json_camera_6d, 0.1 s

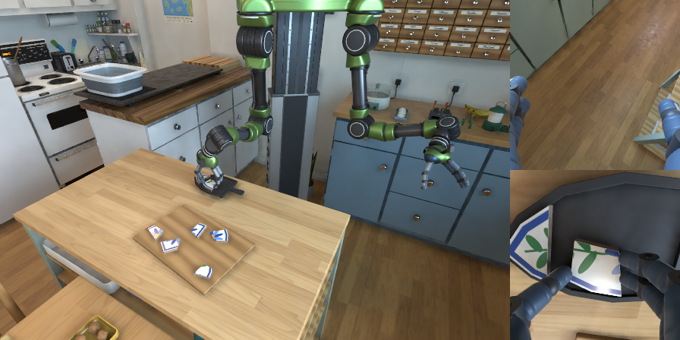R -195 53 1226, 0 85 53, 94 18 -30, 46, tips 0 -32 145, 12 31 147, -12 32 147. L 696 54 1049, 5 96 -29, -100 5 1, 126, tips 0 75 145, 12 -74 147, -12 -74 147. Base. Camera 1591, 0 -85 -53
{"right": {"position": [-0.195, 0.053, 1.226], "rotation": [0.352, -0.497, 0.793, 0.936, 0.183, -0.300], "gripper": 0.046, "thumb": [0.000, -0.032, 0.145], "index": [0.012, 0.031, 0.147], "middle": [-0.012, 0.032, 0.147]}, "left": {"position": [0.696, 0.054, 1.049], "rotation": [-0.022, -0.292, -0.956, -0.999, 0.053, 0.007], "gripper": 0.126, "thumb": [0.000, 0.075, 0.145], "index": [0.012, -0.074, 0.147], "middle": [-0.012, -0.074, 0.147]}, "base": [0.000, 0.000, 0.000]}

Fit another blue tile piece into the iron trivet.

{"right": {"position": [-0.195, 0.055, 1.227], "rotation": [0.352, -0.496, 0.794, 0.936, 0.187, -0.298], "gripper": 0.050, "thumb": [0.000, -0.034, 0.145], "index": [0.012, 0.034, 0.147], "middle": [-0.012, 0.034, 0.147]}, "left": {"position": [0.696, 0.054, 1.049], "rotation": [-0.022, -0.291, -0.956, -0.999, 0.053, 0.007], "gripper": 0.126, "thumb": [0.000, 0.075, 0.145], "index": [0.012, -0.074, 0.147], "middle": [-0.012, -0.074, 0.147]}, "base": [0.000, 0.000, 0.000]}
